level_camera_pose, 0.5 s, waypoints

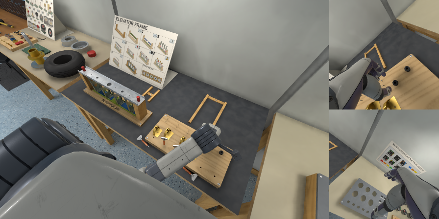R 580 142 -54, 0 100 0, 56 0 83, 96, tips 15 -12 123, 21 106 124, 4 106 125, -13 107 122, -28 104 102. L 198 604 284, -1 100 1, -58 0 -81, 19, tips 15 -23 124, 15 -70 125, 7 -43 74, -10 -40 66, -22 -39 60. Base. Camera 699, 0 79 62, 100 0 0
R645536237500600500556500583096t500500500i500500500m500500500r500500500l500500500 L549651321499600501442500419019t500500500i500500500m500500500r500500500l500500500 B500500500

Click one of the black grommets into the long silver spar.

L551653320500600500443500418018r500499499
